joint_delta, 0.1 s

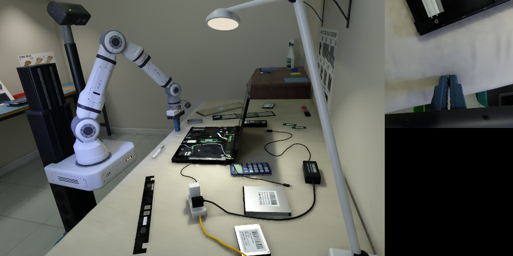R joints -54 23 117 0 39 59, 330 371 12, 0 0 -100, -9 -100 0, 4. Torso joints 325. Base. Camera 962 -798 505, -39 85 -35, 92 39 -9

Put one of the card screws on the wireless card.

R495494510508495519502 B500500500
